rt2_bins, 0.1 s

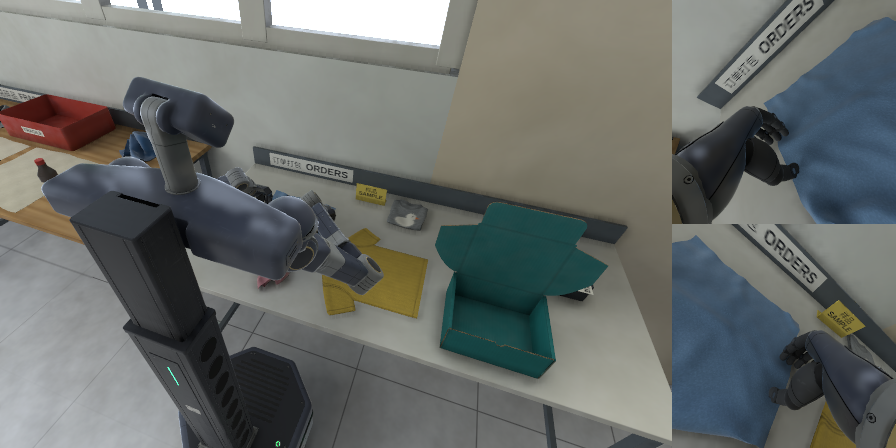R 524 -110 19, 2 0 -100, 100 -3 2, 47, tips 15 16 124, 21 78 125, 4 78 126, -12 78 122, -28 80 109. L 546 142 20, 1 0 -100, -100 4 -1, 46, tips 15 -16 125, 21 -78 126, 4 -78 126, -13 -78 121, -28 -80 109. Base. Camera -417 -473 923, 72 22 -66, 33 -94 4

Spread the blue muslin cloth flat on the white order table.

0 128 128 126 128 128 128 132 128 128 128 128 128 128 128 128 128 128 128 128 128 128 128 128 129 126 128 128 128 134 128 128 128 128 128 128 128 128 128 128 128 128 128 128 128 128 128 128
